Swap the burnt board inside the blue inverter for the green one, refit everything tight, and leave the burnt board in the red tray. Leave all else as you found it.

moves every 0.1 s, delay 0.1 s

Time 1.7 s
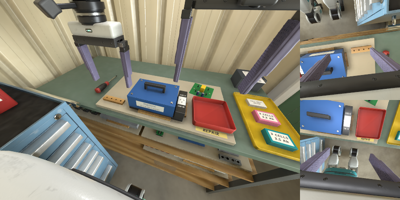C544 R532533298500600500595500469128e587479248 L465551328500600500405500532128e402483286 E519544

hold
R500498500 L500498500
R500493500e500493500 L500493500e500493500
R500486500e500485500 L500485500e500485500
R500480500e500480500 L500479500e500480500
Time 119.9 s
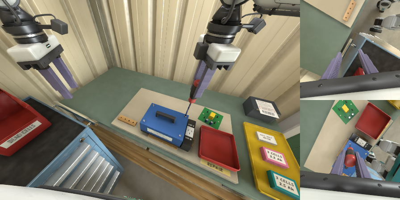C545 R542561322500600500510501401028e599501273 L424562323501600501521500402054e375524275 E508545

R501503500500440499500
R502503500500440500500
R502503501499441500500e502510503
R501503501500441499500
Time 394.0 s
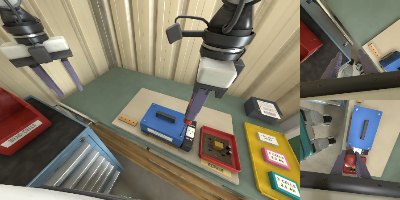C545 R530560297501600500536500593028e585470250 L424562323500600500582500557054e375519272 E508545

R500499500500445501500
R500500500500443500500
R500500500500443500500
R500500500500443500500
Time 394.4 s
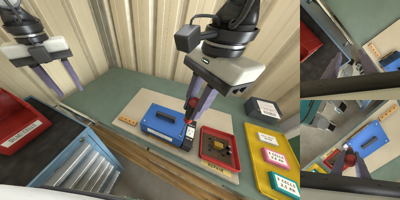C545 R530559297500600500459500591028e592478256 L424562323500600500582500557054e374519273 E508545

R500500500500443500500e510516511
R500500500500443500500
R500500499500443500500
R501500500500443500500e508516511
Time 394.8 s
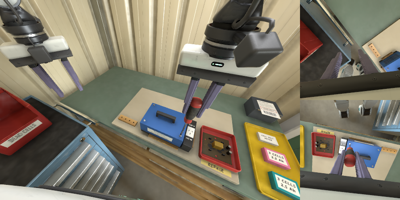C545 R530559297500600500404500526028e597485262 L424562323500600500582500557054e375519273 E508545

R501500500499443500500
R500500500499443500500
R500500500500443500500e505515509
R501500500500443500500
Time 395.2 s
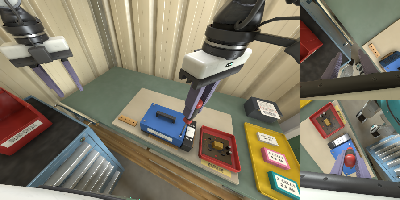C545 R531559297500600500418500443028e600493267 L424562323500600500582500557054e375519273 E508545

R501500500500443500500e503514508
R500500501499443500500
R500500501499443500500
R500501500500443500500e501513507
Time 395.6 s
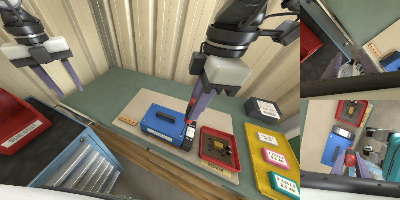C545 R531559297500600500492500400028e601500271 L424562323500600500582500557054e374519273 E508545

R500500500500443500500
R500499500500443500500
R499500501500443500500e499513508
R500502501500447500500
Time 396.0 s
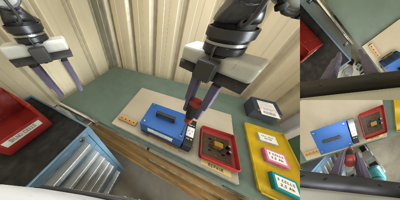C545 R531559297500600500571500430028e601506275 L424562323500600500582500557054e375519273 E508545

R500505500500467499500
R500509499500492499500
R500506500500523500500
R501505499500547500500e502489493
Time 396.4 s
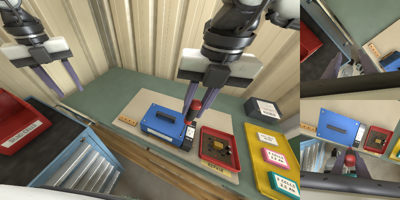C545 R531561297500600500596500472028e601510277 L424562323500600500582500557054e375519273 E508545

R501504499500557500500e502487492
R501504499499559500500e501488493
R500504500499559500500e500487493
R500504499499559500500e500487492
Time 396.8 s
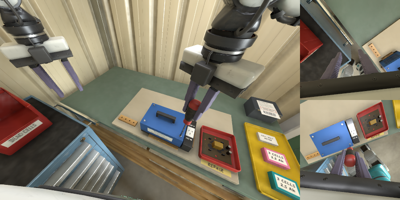C545 R531561297500600500548500412028e602505274 L424562323500600500582500557054e375519273 E508545

R500504499500559500500e499487492
R500504499500559500500e499487492
R500504499500559500500e498486492
R499504499500559500500e497485492
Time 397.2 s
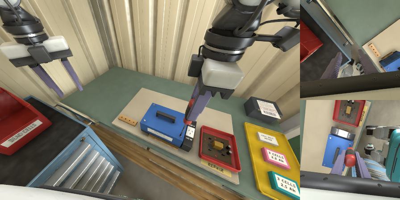C545 R531561297500600500462500407028e601498270 L424562323500600500582500557054e375519273 E508545

R499504500500559500500e497485491
R499504500499559501500e496485491
R500504500500559501500e496485490
R499504499500559500500e494484490
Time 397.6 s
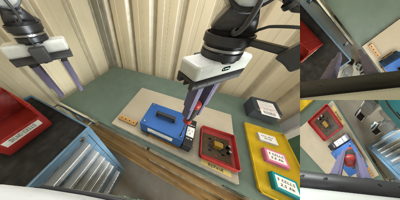C545 R531561297500600500404500471028e599491266 L424562323500600500582500557054e375519273 E508545

R499504500500559500500e493484490
R499504500500560500500e492484489
R500504500500560501500e491483488
R500504501500559501500e489483488
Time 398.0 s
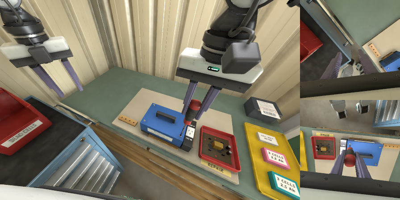C545 R531561297501600501418500557028e596484262 L424562323500600500582500557054e375519273 E508545

R499504501500559500500e487483488
R499504500500559500500e485482487
R500504500500559500500e484482485
R500503500500555501500e484484486
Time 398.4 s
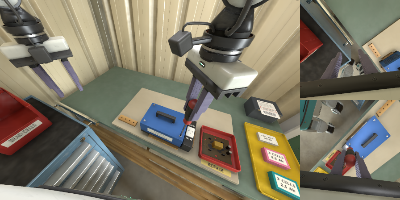C545 R530561297501600501492499600028e591476256 L424562323500600500582500557054e375519273 E508545

R500499500499531501500
R500494500499502500500
R500494500499473500500
R500497500500452500500
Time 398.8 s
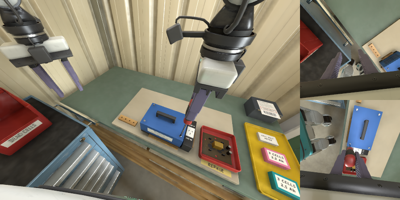C545 R531560297500600500536500593028e587472252 L424562323500600500582500557054e375519272 E508545

R500499500500445500500
R500500500500444500500
R500500500500443501500e513517512
R500500499500443501500
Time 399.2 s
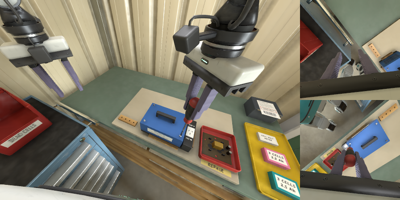C545 R530559297501600500459500591028e593479258 L424562323500600500582500557054e375519273 E508545

R500500499500443500500
R501500500500443500500
R501500500500443500500e507516510
R501500500500443500500
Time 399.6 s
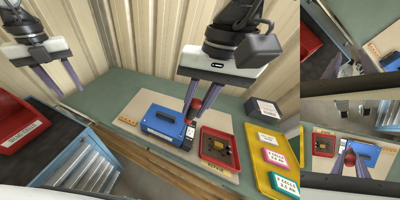C545 R531559297500600500401500516028e599489264 L424562323500600500582500557054e375519273 E508545

R500500500500443500500
R500500500500443500500e504515510
R500500501500443500500
R500500500500443500500
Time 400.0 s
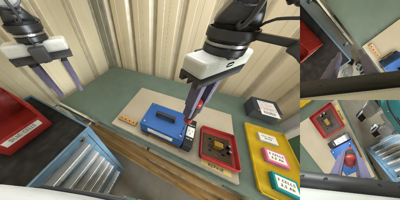C545 R531559296500600500418500443028e600494268 L424562323500600500582500557054e375519273 E508545

R501500500499443500500e502514508
R501500501500443500500
R500500500500443500500
R500500500500443499500e499513509
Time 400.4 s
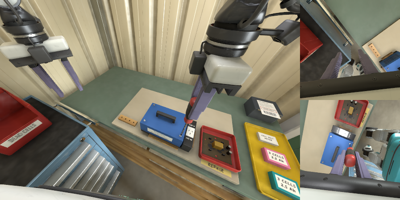C545 R531559297499600500502500400028e602503273 L424562323500600500582500557054e375519273 E508545

R500500500500443499500
R499500501500443500500e499512507
R500501500499442500500
R500501500500446500500e499507504
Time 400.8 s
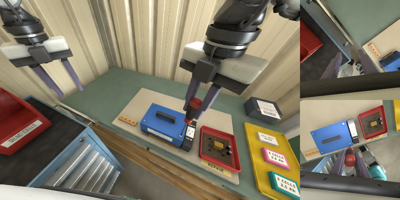C545 R531559297500600500579500438028e601509276 L424562323500600500582500557054e375519273 E508545

R500505500500467500500e500500500
R500508500e501497498
R500507500e501498498
hold
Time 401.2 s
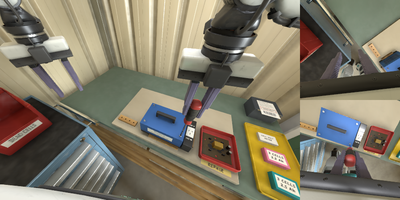C545 R531561297500600500597500474028e602508276 L424562323500600500582500557054e375519273 E508545

hold
hold
R500504500500524500500
R500504500500549500500
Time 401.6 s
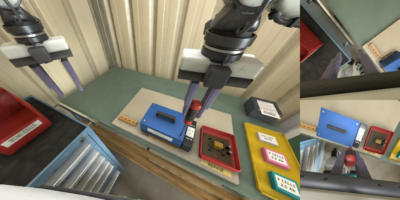C545 R531561297500600500595500469028e602508276 L424562323500600500582500557054e375519273 E508545

R500504499499558500500e501487493
R501504499499559500500e501486492
R500504499500559500500e500487492
R500504499500559500500e499487492
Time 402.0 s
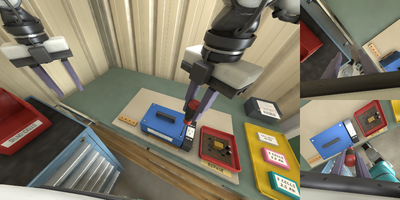C545 R531561297500600500539500408028e602503273 L424562323500600500582500557054e375519273 E508545

R500504499499560500500e499486492
R500504499499560500500e498486492
R499504499500559500500e497486492
R499504499500559500500e497486491
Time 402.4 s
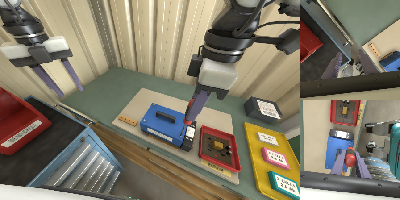C545 R531561297500600500452500412028e601496269 L424562323500600500582500557054e375519273 E508545

R499504499500559501500e496485491
R499504500500559501500e495485490
R499504500499559501500e493484490
R499504500500559501500
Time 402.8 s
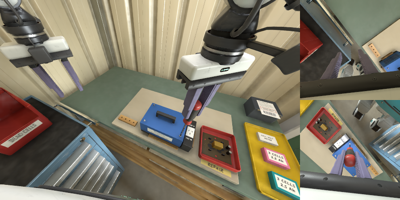C545 R531561297500600500402500482028e599489265 L424562323500600500582500557054e375519273 E508545

R499504500500559500500
R499504500500559500500
R499504500500560501500e488482487
R500504500500560501500e486481486
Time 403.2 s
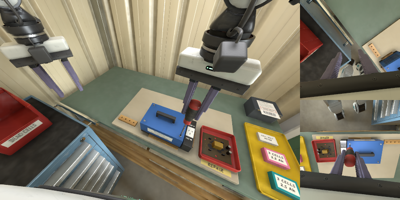C545 R531561297500600500424500565028e595482260 L424562323500600500582500557054e375519273 E508545

R499504500500559500500e485483487
R499504500500559500500e483483487
R500504500500559500500e481483485
R500503500500554501500e481484486
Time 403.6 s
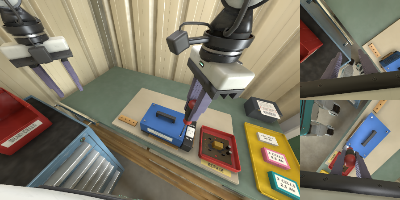C545 R531561297501600501514499599028e586472252 L424562323500600500582500557054e375519273 E508545

R500499500499531500500
R500494500499502500500
R500494499499473500500
R500497500500453501500
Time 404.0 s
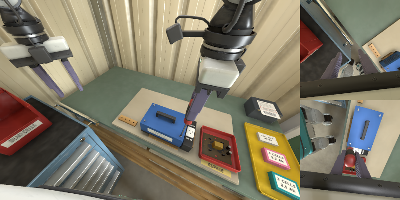C545 R531560297501600500530500595028e584470249 L424562323500600500582500557054e375519272 E508545

R500500500500445501500
R500500500500443500500
R500500500500443500500
R500500500500443500500e512516512
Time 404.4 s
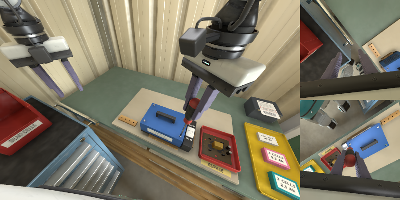C545 R530560297500600500440500580028e593479258 L424562323500600500582500557054e375519273 E508545

R501500500500443500500
R500500499500443500500
R500500500500443500500
R501500500500443500500e508516510
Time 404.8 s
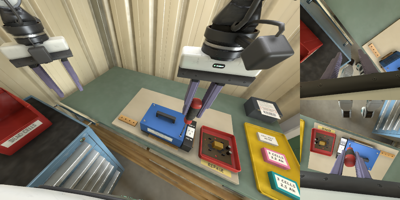C545 R531560297500600500400500505028e598487263 L424562323500600500582500557054e375519273 E508545

R501500500500443501500
R500500500500443500500
R500500500500443500500e503514510
R500500500499443500500
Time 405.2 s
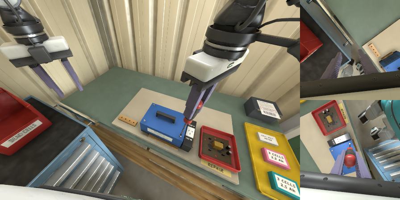C545 R531560297500600500425500434028e600492267 L424562323500600500582500557054e374519273 E508545

R500500500499443500500
R501500501500443500500e502514508
R501500501500443500500
R500500500500443500500
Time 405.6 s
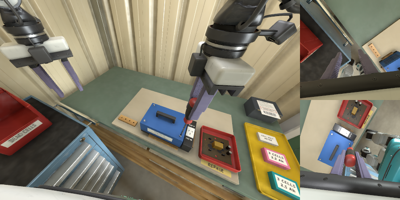C545 R531560297500600500503500400028e601499270 L424562323500600500582500557054e375519273 E508545

R499500500500443500500e500513508
R500500500500443500500
R500500500500443500500
R500501501500447499500e498512507
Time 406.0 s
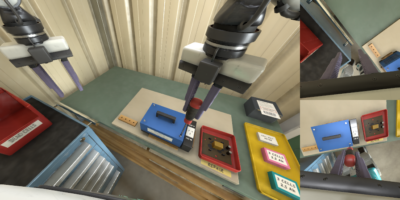C545 R531560297500600500579500438028e602505274 L424562323500600500582500557054e375519273 E508545

R499505501500467499500
R499509500500493500500
R500507499500523500500
R501504499500547500500
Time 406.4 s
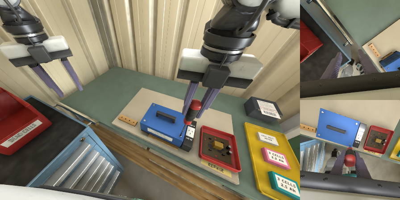C545 R531561297500600500594500467028e601509276 L424562323500600500582500557054e375519273 E508545

R501504500499557500500e502487493
R501504500499559500500e501485492
R500504499500559500500e501487492
R500504498500559500500e500487492
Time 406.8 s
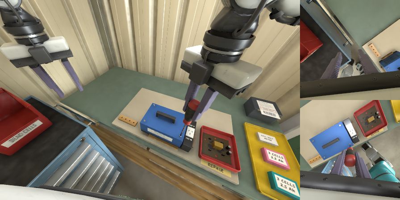C545 R531561297500600500528500404028e602502273 L424562323500600500582500557054e375519273 E508545

R500504499500559500500e499486492
R500504499499559500500e499486492
R500504499499559501500e498486491
R499504499500559500500
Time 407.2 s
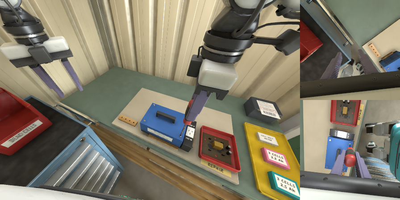C545 R531561297500600500452500412028e601498270 L424562323500600500582500557054e375519273 E508545

R499504499500559500500
R499504500500560501500
R499504500500560501500e495484489
R499504500500559501500e493482489
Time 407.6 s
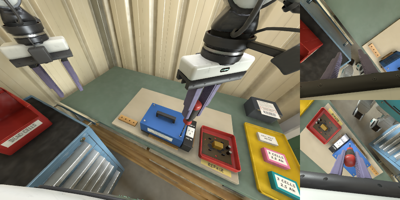C545 R531561297500600500402500482028e599491266 L424562323500600500582500557054e375519273 E508545

R499504500500559500500e492483489
R499504500500559500500e491483489
R499504500500559501500e490483488
R500504500500559501500e489483487
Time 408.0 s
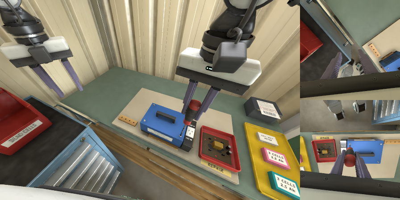C545 R531562297501600500424500565028e596483261 L424562323500600500582500557054e375519273 E508545

R500504501500559501500e487483487
R500504501500560500500
R500504500500560500500
R500504500500555500500
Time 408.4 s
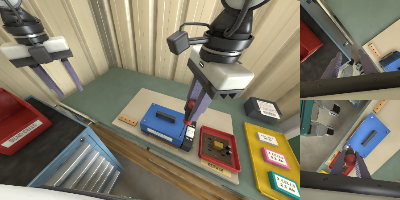C545 R531562297500600500503500600028e590475255 L424562323500600500582500557054e375519273 E508545

R500504500500534500500
R500504500500513500500
hold
hold
